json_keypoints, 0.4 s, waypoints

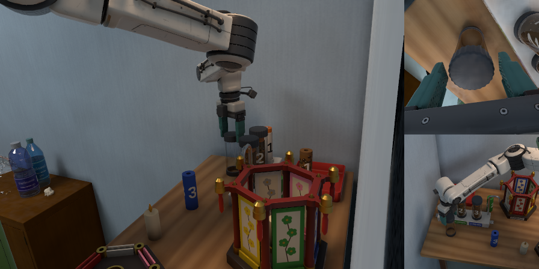R 496 571 143, 0 0 -100, 78 -62 0, 72. Base. Camera 701 -395 490, -29 90 -32, 96 28 -9
{"arm": {"points": [495.7, 571.1, 262.9, 459.7, 599.8, 142.9, 532.1, 542.4, 143.0]}, "base": [0.0, 0.0, 0.000]}

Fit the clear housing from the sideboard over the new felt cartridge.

{"arm": {"points": [495.7, 571.1, 255.9, 475.6, 587.7, 135.9, 516.6, 555.1, 135.9]}}
